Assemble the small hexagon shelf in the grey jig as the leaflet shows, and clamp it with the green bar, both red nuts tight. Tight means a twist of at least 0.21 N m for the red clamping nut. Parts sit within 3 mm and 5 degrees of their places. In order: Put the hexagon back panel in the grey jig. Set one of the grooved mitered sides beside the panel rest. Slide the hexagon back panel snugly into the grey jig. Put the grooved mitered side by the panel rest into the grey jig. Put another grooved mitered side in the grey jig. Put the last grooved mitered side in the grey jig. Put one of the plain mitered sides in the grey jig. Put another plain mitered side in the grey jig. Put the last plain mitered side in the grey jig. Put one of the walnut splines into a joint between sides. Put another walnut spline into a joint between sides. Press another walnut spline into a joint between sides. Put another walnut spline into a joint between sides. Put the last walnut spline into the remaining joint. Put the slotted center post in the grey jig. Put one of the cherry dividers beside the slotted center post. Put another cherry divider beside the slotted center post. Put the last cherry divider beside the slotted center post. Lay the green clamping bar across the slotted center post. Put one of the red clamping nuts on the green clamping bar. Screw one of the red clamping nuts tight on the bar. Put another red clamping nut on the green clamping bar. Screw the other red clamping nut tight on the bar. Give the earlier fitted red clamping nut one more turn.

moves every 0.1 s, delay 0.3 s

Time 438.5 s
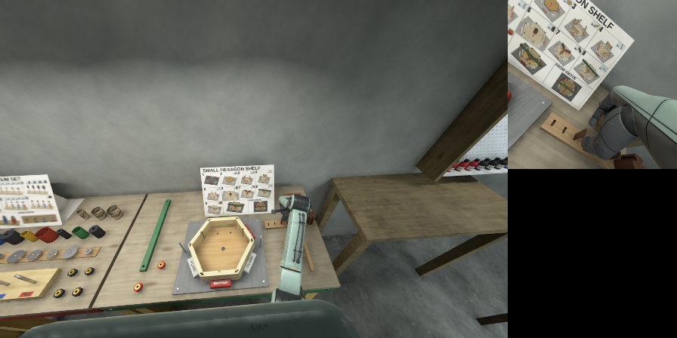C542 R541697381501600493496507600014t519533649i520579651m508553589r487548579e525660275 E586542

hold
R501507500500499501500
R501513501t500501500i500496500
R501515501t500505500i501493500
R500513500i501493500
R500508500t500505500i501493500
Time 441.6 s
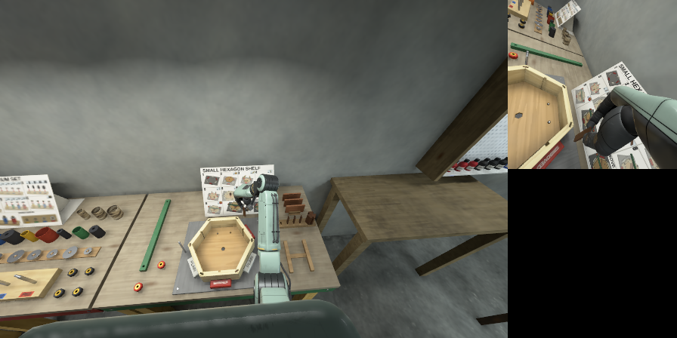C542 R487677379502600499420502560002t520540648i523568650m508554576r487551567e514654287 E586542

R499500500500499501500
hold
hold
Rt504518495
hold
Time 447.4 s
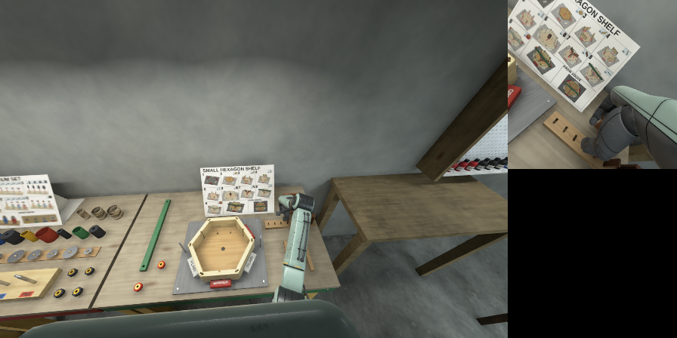C542 R543697381500600494486506599016t520531649i520581650m508552590r487548580e527659276 E586542

Rt500508498i501492498m500500497r500500497
Rt500499500i500501500m500500501r500500501
Ri499503501r500500501
hold
Rt500498501
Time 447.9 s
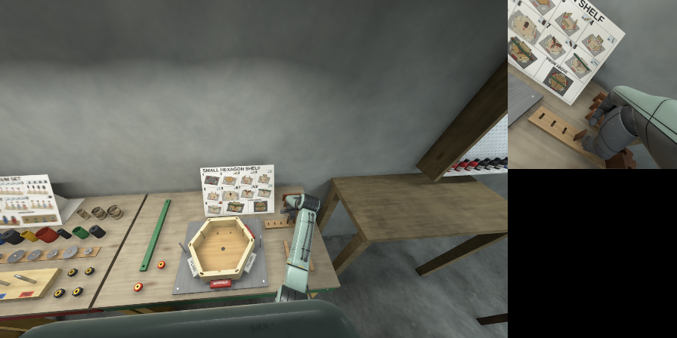C542 R550697382500600493495507600005t520538647i521574649m508552588r487549578e529659277 E586542

hold
hold
R501507500500499500500
R502513501t500502500i500498500
R501515501t500506500i501495500
R500513501
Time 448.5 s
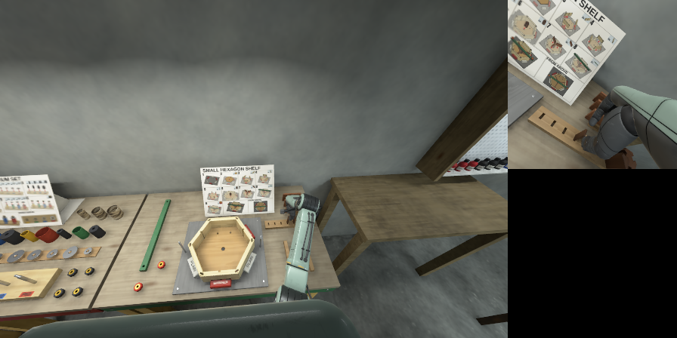C542 R550698382501600493495507600013t519534649i520579650m508552590r487548580e529659277 E586542

R500507500t500505500i501495500
Rt500505500i500495500
Rt500505500i500495500
Rt500501500i500499500
Rt500506498i501493498m500500498r500500499
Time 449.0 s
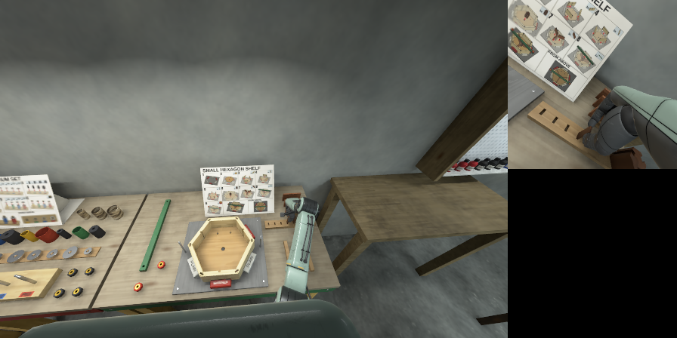C542 R550704382501600493494507600003t520540649i521573650m508552590r487548580e529659276 E586542

Rt501513495i502487495m500499496r500500496
Rt502518493i503482493
R500498500t502517494m500500496r500500496
R500493499t502518494m500500496r500500497
R499484499m500500496r500500497
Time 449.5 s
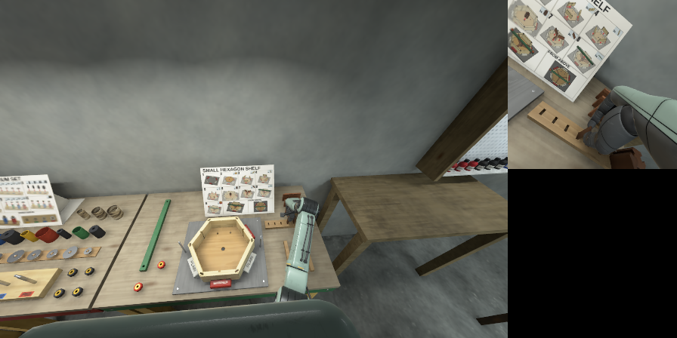C542 R550704382501600493494507600000t519542648i521570650m508551587r487549576e529659276 E586542

R496475498m500500496r500500497
R489466493m500500496r500501497
R481460486
R470459479500501501500m500500496r500501497
R462460475501501501500
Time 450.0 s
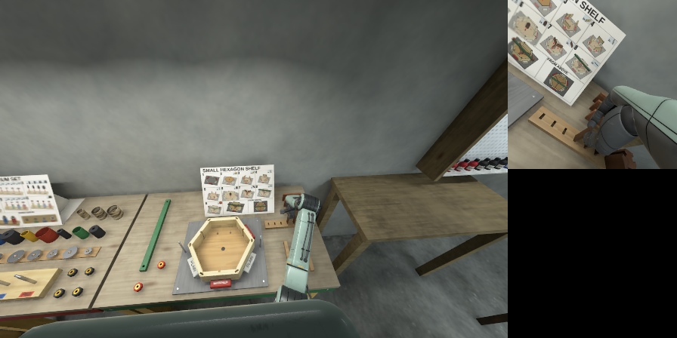C542 R549695381501600494494506600000t519542648i521570650m508552581r487549572e529659276 E586542

R458463472
R457468471500501500500t503518494m500502499r500501498
R457479471500501500500
R457490471500501501500
R457496471500501501500
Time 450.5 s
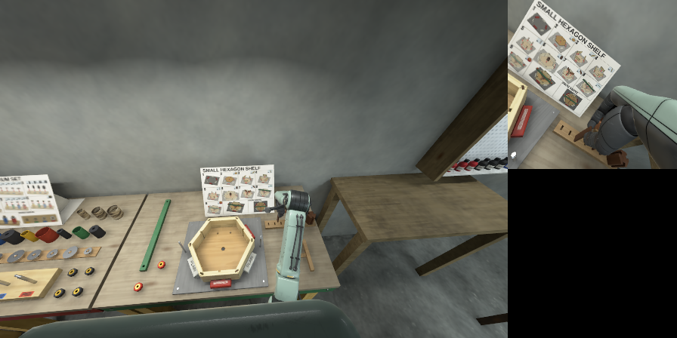C542 R530673369501600496496504600000t519542648i521570650m509552577r487550569e523662271 E586542

R458500472500501500500
R463504475501501500500
R470509479
R480515486
R490519493
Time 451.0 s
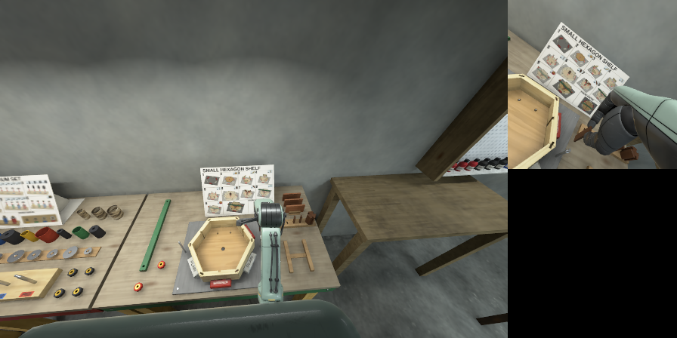C542 R505669352501600499499501600001t519542648i521570650m509554576r487551567e513667257 E586542

R496515498
R499508500
R500504500
hold
hold
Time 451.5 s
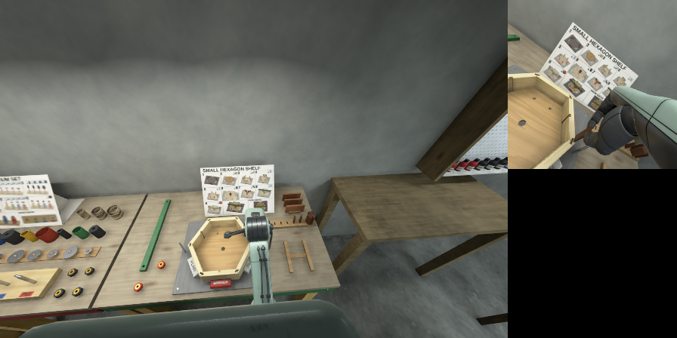C542 R499676348501600499499501600001t519542648i521570650m509554576r487551567e512668249 E586542

R501504500500501500500
R501509501499501501500t504518494m500500499r500501500
R501511501499501501500
R502510501
R501508501500501500500
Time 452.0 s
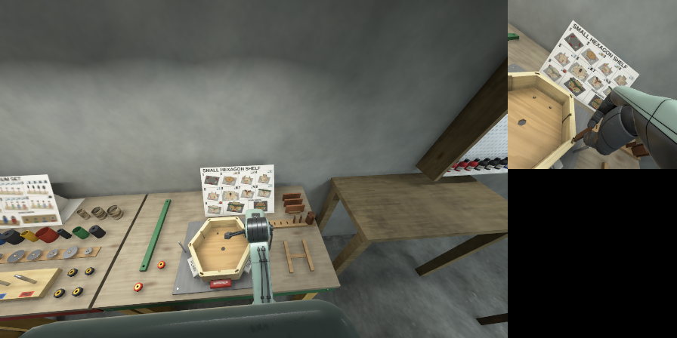C542 R500679348500600498499502600001t519542648i521570650m509554576r487551567e512668248 E586542

R500506500
R500506500
R500506500
R500504499
hold
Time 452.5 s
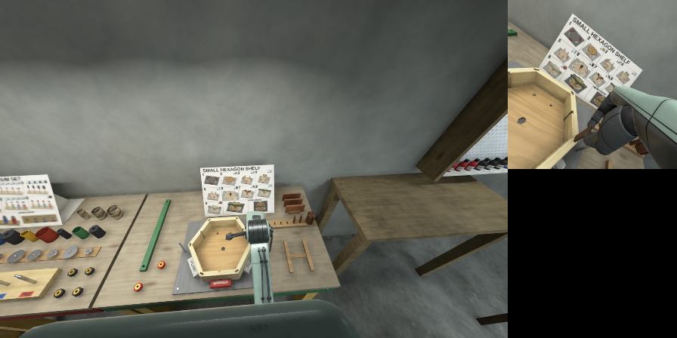C542 R500683349500600498501502600001t520542648i521570650m509554575r487552567e513669246 E586542

R500500500
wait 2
R500504500
R500508500
R500512500
R500514500
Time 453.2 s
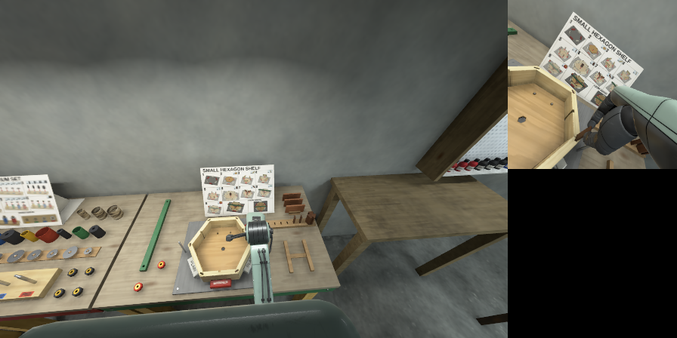C542 R500684349500600498501502600001t520542648i521570650m509554575r487552567e513669245 E586542

R500517500
R500518499
R500517499
R500513500t502513496i502488496
R500508500t501505499i501496499
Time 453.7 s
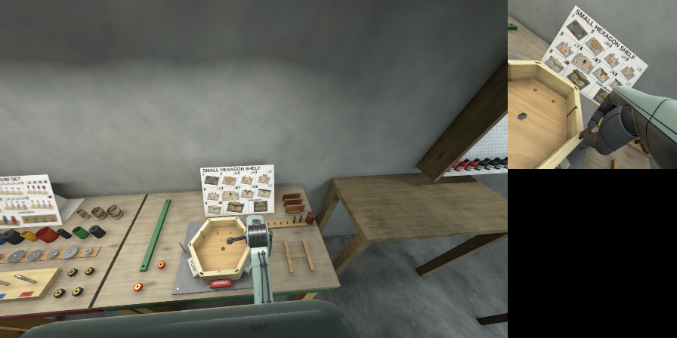C542 R500691349500600498501502600001t520542648i521570650m509554575r487552567e513669242 E586542

Rt500499500i500501500
hold
hold
Rt500500499i499502500
Rt500498499i499504500
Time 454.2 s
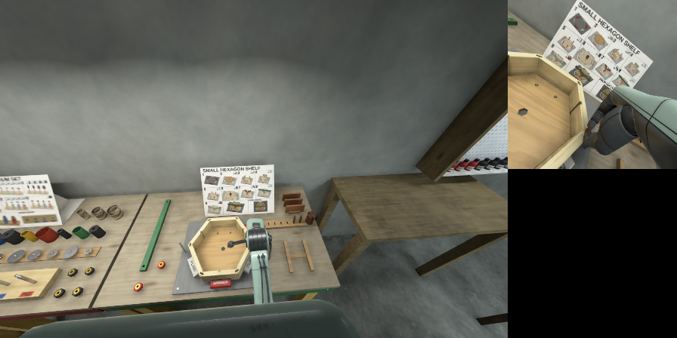C542 R500697349500600498501502600003t519540649i522571650m509554575r487552567e513669240 E586542

Ri499505500
Rt500498500i499505500
Ri499505501
hold
hold
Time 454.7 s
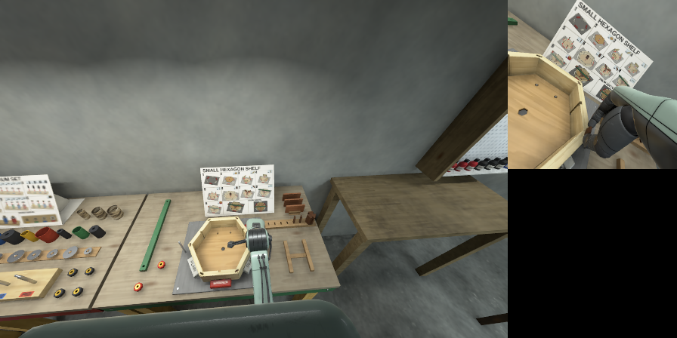C542 R500697349500600498501502600006t519538648i521573649m509554575r487552567e513669239 E586542

R500494500
R500489500t501501500
R500490496t501500500i500499500m500500502r500498504
R500494491i500499500m500499508r500497507
R501499489t500499501m500499506r500497508
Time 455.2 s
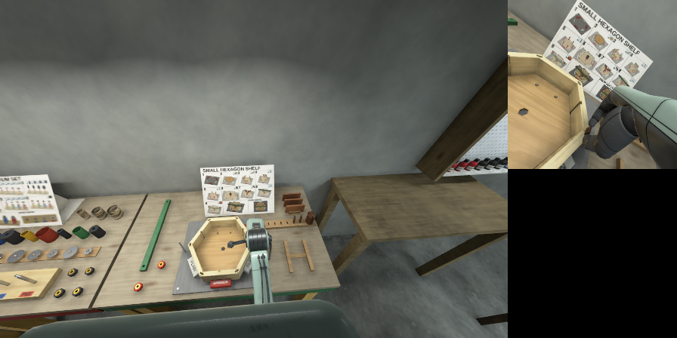C542 R500695349500600498501502600009t519537648i521577650m509554575r487552567e513669240 E586542

R501503491m499499509r500499507
R500502496m499500506r500500505
Rm499500506
Rr500500502
Rm500500502
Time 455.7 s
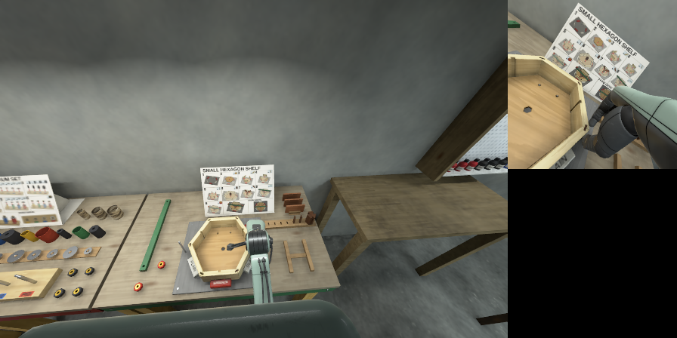C542 R500694344500600498501502600009t520536649i521576650m508552584r487548577e514670237 E586542

hold
R500502499m500500501
R500504500
R500505500
R500505500500500501500
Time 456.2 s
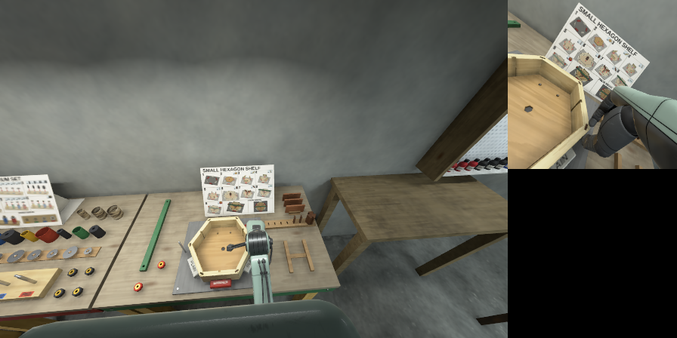C542 R500694344500600498501502600009t520536649i521576650m508552589r487548579e514670237 E586542

R500505500
R500505500
R500505500
R500505499
R500505499
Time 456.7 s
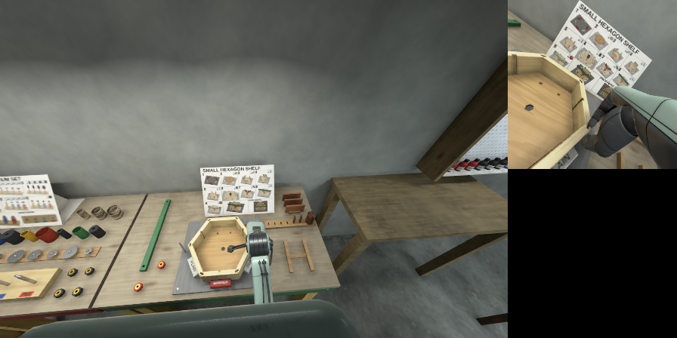C542 R500697344499600498501502600009t520536649i521576650m508552589r487548579e514670235 E586542

hold
Ri500502501
hold
R500504499
R500499499
R500495501
R500494507
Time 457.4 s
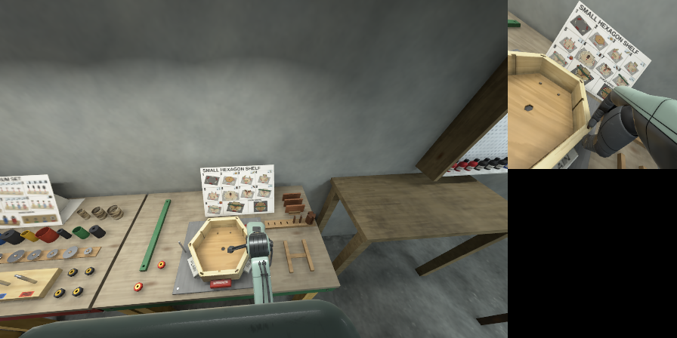C542 R500697345499600499501501600008t520536649i521575650m508552589r487548579e514670235 E586542

R500495510
R500498506i500499500
R500499502
hold
hold
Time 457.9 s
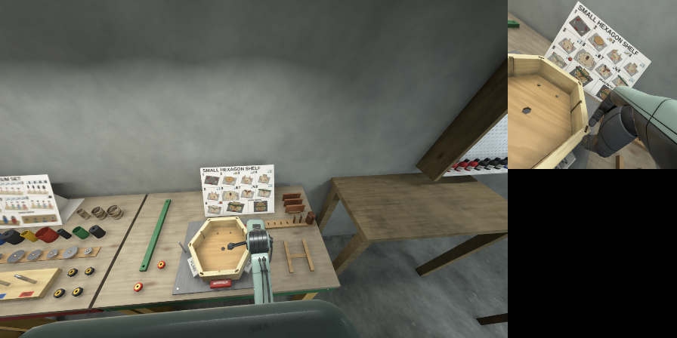C542 R500695347499600498501502600009t520536649i521577651m508552589r487548579e513669238 E586542

R501497500
R502493501t500496499i499504499
R506485504500500499500t500495499i499505499
R512477508499500498500t500495500
R523473514499500497500
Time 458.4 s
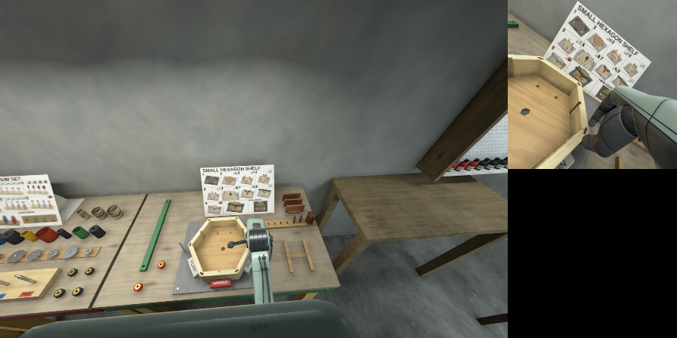C542 R500695347499600498501502600009t520536649i521576651m508552589r487548579e513669239 E586542

R533475520499499496500
R539485524499499496500
R541494526499499496500
R542501526499499495500
R542506526499499494500
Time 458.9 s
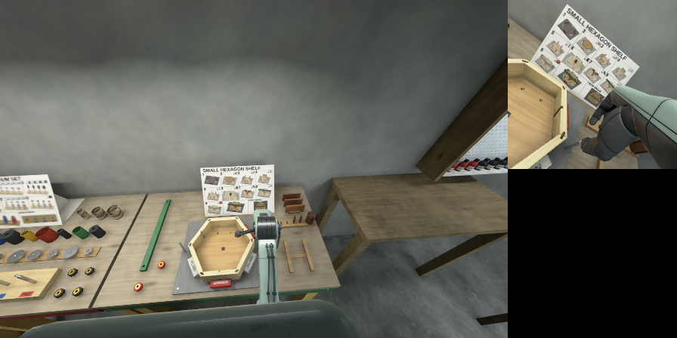C542 R510683353503600497500503600017t519531649i520581650m508552589r487548579e514668251 E586542

R542511526500499494500
R543515526500499495500
R543519526500499495500
R541521526500499495500
R536520523500499495500
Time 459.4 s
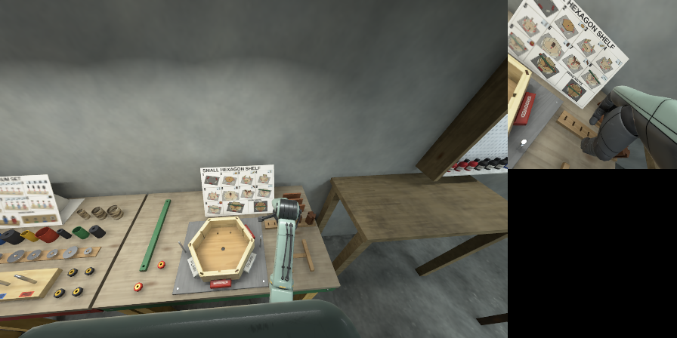C542 R534684368512599495498505600017t519531649i520581650m508552589r487548579e520664265 E586542

R530517518501499496500t500503500i500499500
R519513512501500497500
R509509506501500498500t501509498i501494499m500500498r500500499
R503505502t500501500i500499500m500500501r500500501
Rt500505499i500496499m500500499r500500499
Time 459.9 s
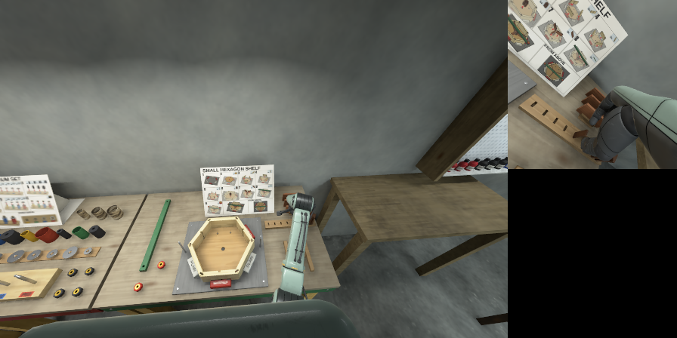C542 R556694380519598493497508600016t519531649i520581650m508552589r487548579e527659275 E586542

Rt499497501i499502501m500500501r500500501
hold
hold
hold
Rt500499500
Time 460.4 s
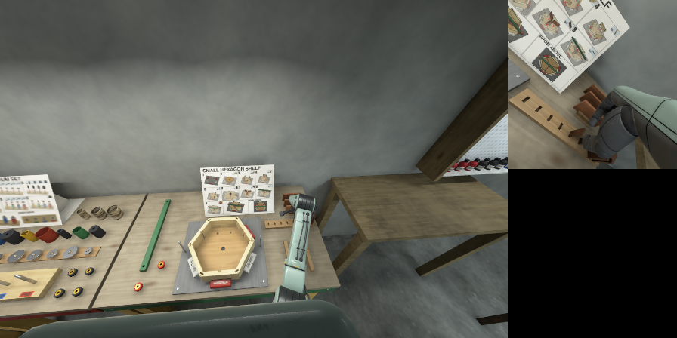C542 R559697382521598494497507600012t519535649i520579650m508552589r487548580e527659276 E586542

R500500500
R500501500
R500507501
R501513501500499500500t500502500i500497500
R501515501t500505500i501494500
R500513501i501494500
R499508500t500505500i501493500
Rt500504500i500494500
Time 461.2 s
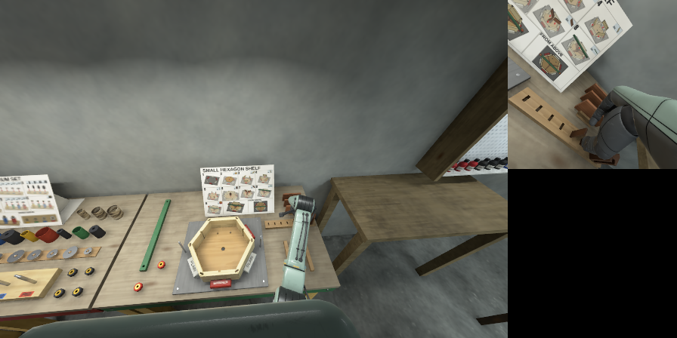C542 R559701383521598494496507600012t519534649i520578650m508552589r487548580e528659276 E586542

R500500499t500504500i500494500
Rt500502499i500496499
Rt501509497i502490496m500500498r500500497
Rt502516495i503484494m500500496r500500496
Rt502518494i503483494
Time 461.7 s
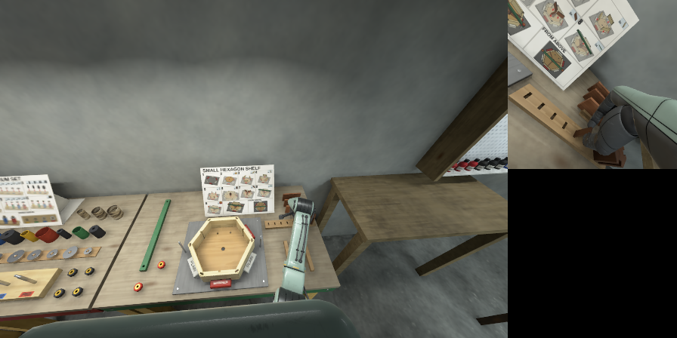C542 R559704383521598494496507600003t519540649i521571651m508552589r487548580e527659275 E586542

R500497500t502518494m500500496r500500496
R500493500m500500496
R500483500i503483493m500500496r500500497
R498474500500499500500m500500496r500501497
R492466499500496500500
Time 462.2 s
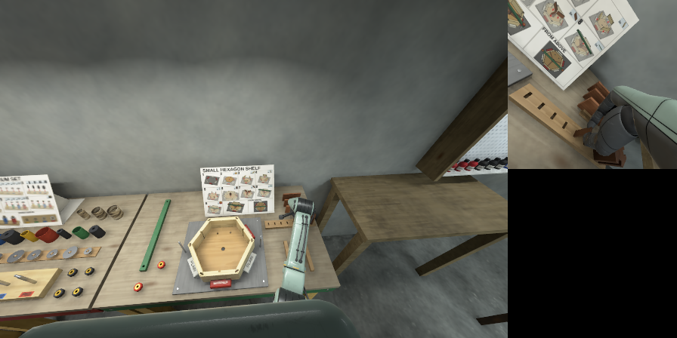C542 R559703383521598494496507600001t519541648i522569650m508552585r487548576e527659275 E586542

R483461498500492500500i502483494m500500496r500501497
R470460498500485500500
R458464497500479500500m500501497r500501497
R452474496500475500500
R449484496500474501500
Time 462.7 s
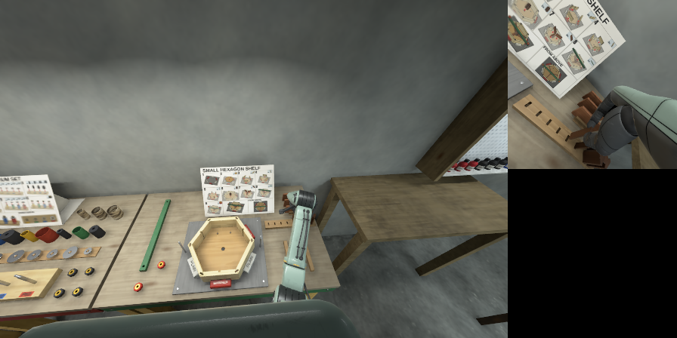C542 R555688383521598497489506599000t519541648i522569650m508553579r487550571e527658277 E586542

R448492496500474501500t503516495m500501499r500501499
R448498496500473501500
R448501496500473502500
R448502496500473502500
R448502496500473501500
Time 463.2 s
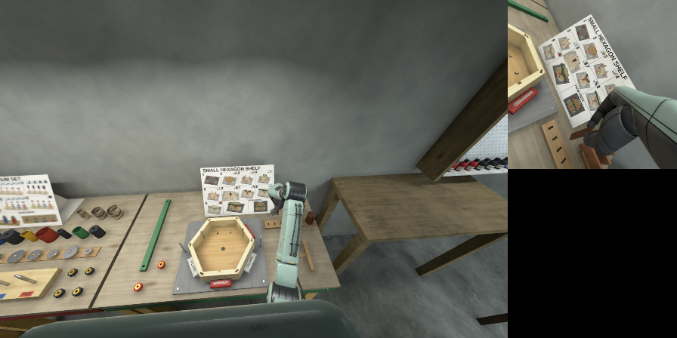C542 R526675381521597509443505582001t519542648i521570650m508554576r487551568e522658280 E586542

R449501496500473502500
R449501496500473502500
R448502496500474502500
R448501497500474502500
R449501497499473502500
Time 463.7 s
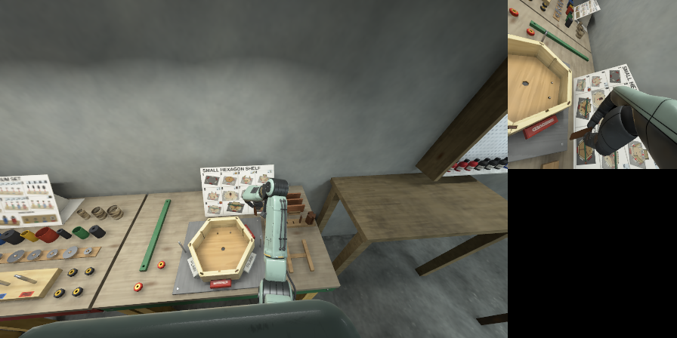C542 R497676379512598518410503543001t519542648i521569650m508554576r487551568e516656284 E586542

R449501497499473502500
R449501497500474502500
R449501497500474501500
R450500497500474501500
R455500497499477502500
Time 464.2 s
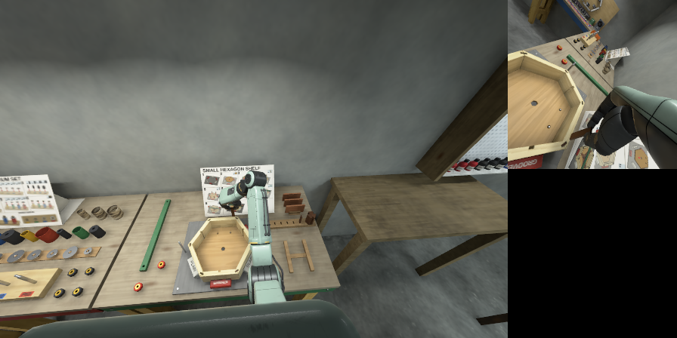C542 R471677378501598521400502498001t519542648i521569650m508554576r487551568e508651292 E586542

R463500498499481502500
R476500498500487501500
R488499499500493501500
R495499499
hold
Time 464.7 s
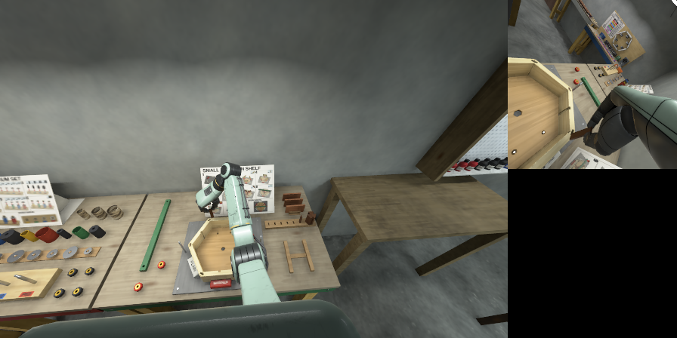C542 R444677376490598518412500452001t519542648i521569650m508554576r487551568e495638304 E586542

hold
hold
hold
R501505500
R501511501499500499500
R501512501
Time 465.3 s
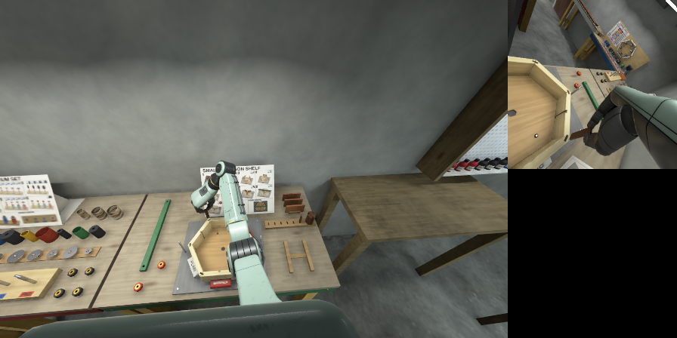C542 R442677376489598518414499449001t519542648i521569650m508554576r487551568e494637305 E586542

R500509500499500500500
R500508500
R500507500
Rt504516495
hold
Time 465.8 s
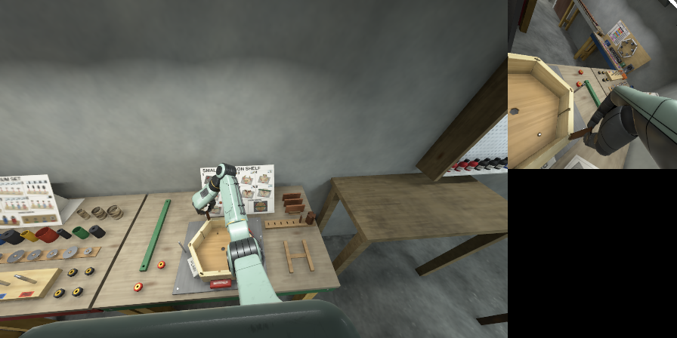C542 R442682376489598516414499449001t519542648i521569650m508554576r487551568e494637305 E586542

hold
R500504499
R500509499
R500512500
R500514500
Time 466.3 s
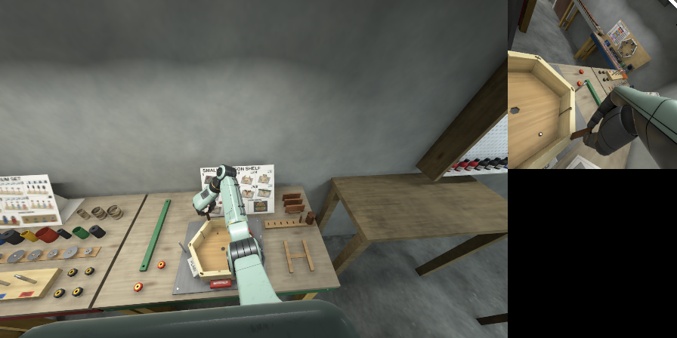C542 R442684376489598516414499449001t520541648i521569650m508554576r487551568e494638305 E586542

R500517500
R500518500
R500516500
R500513500t502512496i502487495
R501507500t501504499i501495499
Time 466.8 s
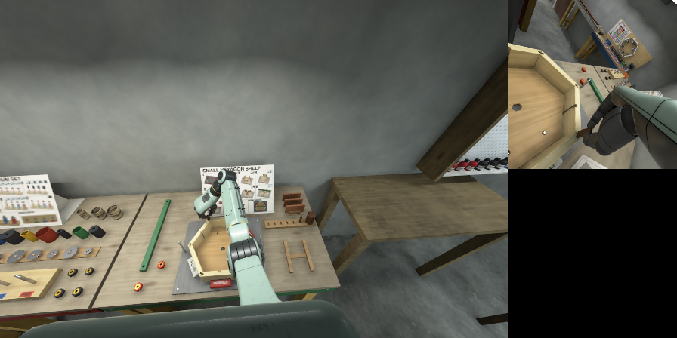C542 R442691376489598516414499449001t520541648i521569650m508554576r487551568e495638304 E586542

Rt500499500i500501500
hold
Rt500499500i500501500
Rt500499500
Rt500497500i499502500
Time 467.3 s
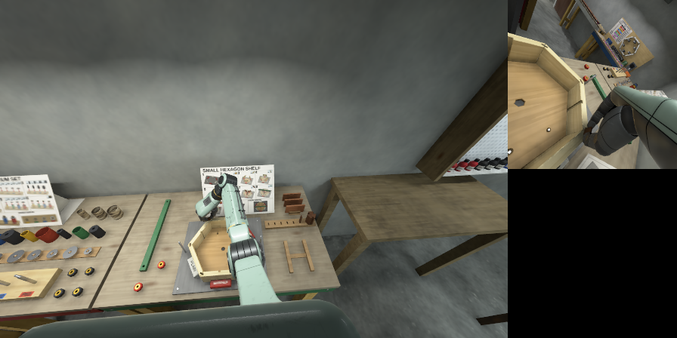C542 R442696376489598516414499449004t520540648i521571651m508554576r487551568e495638304 E586542

Rt500496500i499504499
Rt500497500
Rt500499500m500499503r500499503
Rm500499504r500498507
Rm500498509r500497508
Rm500499505r500498508
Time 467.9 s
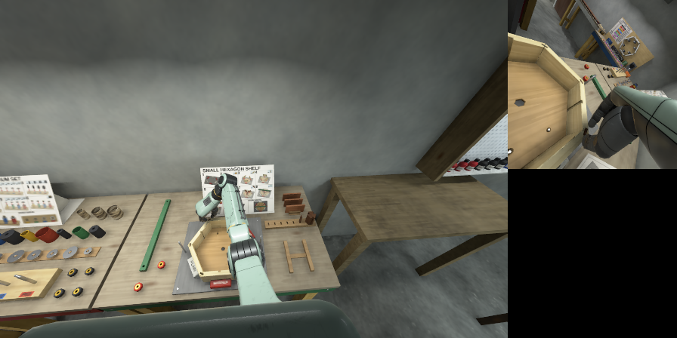C542 R442696376489598516414499449009t519536648i521575650m508554576r487551568e495638304 E586542

Rm500500503
Rm500500503r500500503
Rt500497500i500503500r500500502
R501498500500501500500t500495500i499505500
R504497500500503500500m500500503
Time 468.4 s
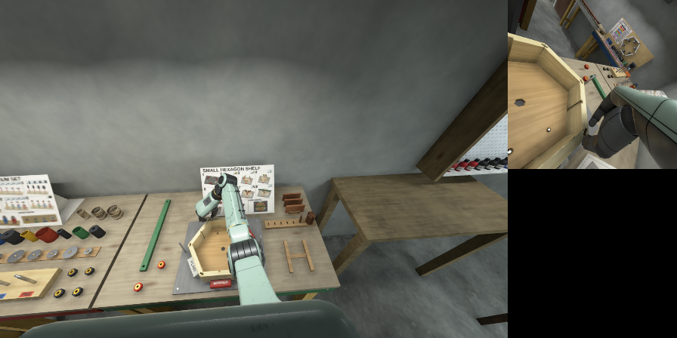C542 R442696376489598516414499449009t519536648i521576650m508552583r487548578e495638304 E586542

R514497500499507499500
R525498501498512498500m500500503
R538500502497518498500
R548500503496522498500
R552500503495524498500
